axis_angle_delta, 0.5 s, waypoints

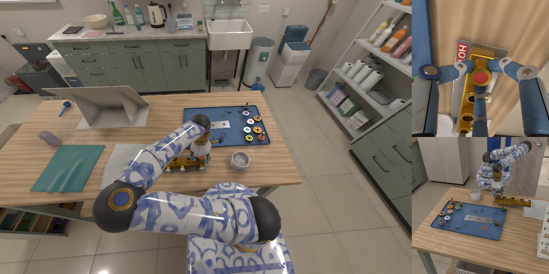R 358 144 940, 0 1 -100, -95 31 0, 24, tips 0 -19 144, 17 11 146, -18 10 145. Base. Head -4 54. Camera 13 147 1588, 59 -4 -81, -7 -100 0

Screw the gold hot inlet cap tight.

position: 0.0 -0.1 0.1; rotation: -0.01 -0.01 1.00 13.5; gripper: 2.9; thumb: 0.0 -0.3 0.1; index: 0.3 0.1 0.1; middle: -0.3 0.2 0.1
base: 0.0 0.0 0.0
